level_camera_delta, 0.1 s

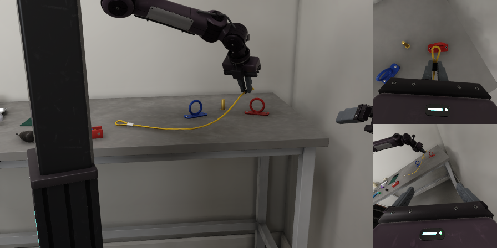R 314 228 653, -9 34 94, 92 40 -6, 110. L 196 312 1345, 25 86 45, 88 0 -48, 12. Base. Camera 421, 0 31 95, 100 1 0

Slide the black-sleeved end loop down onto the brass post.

R500500500500500500500 L462518536499481501488 B500500500
